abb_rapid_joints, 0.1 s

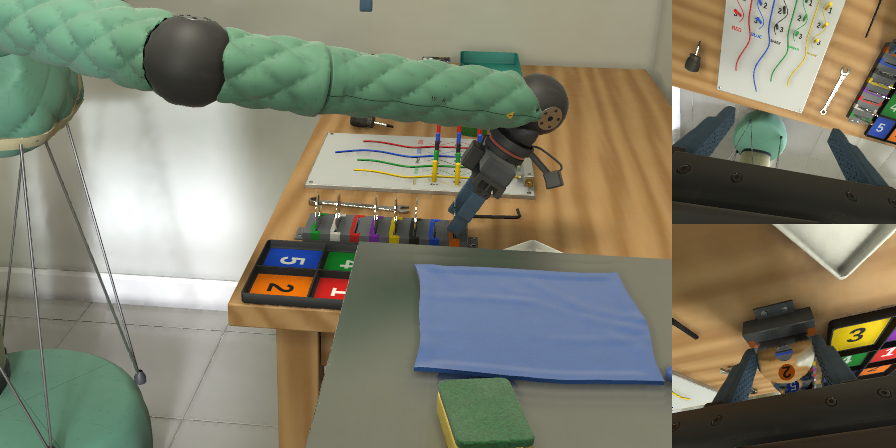R joints 89 38 -101 62 108 -106 28, 893 -381 45, -50 3 -87, -6 -100 1, 64. L joints 102 21 -85 96 102 -98 77, 741 -75 318, 0 0 -100, 0 -100 0, 110. Torso joints 590. Camera 789 -1730 606, -5 92 -39, 100 6 1
T_ROB_R: MoveAbsJ [89.1,37.9,-100.9,61.7,107.9,-105.9,27.9], vmax, fine, tool0;
T_ROB_R: g_MoveTo 64.2;
T_ROB_L: MoveAbsJ [102.4,20.6,-84.7,95.7,102.2,-98.2,76.5], vmax, fine, tool0;
T_ROB_L: g_MoveTo 110.0;
Set_torso [589.9];

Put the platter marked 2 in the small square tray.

T_ROB_R: MoveAbsJ [89.7,38.1,-100.5,62.0,108.1,-106.7,28.2], vmax, fine, tool0;
T_ROB_R: g_MoveTo 60.4;
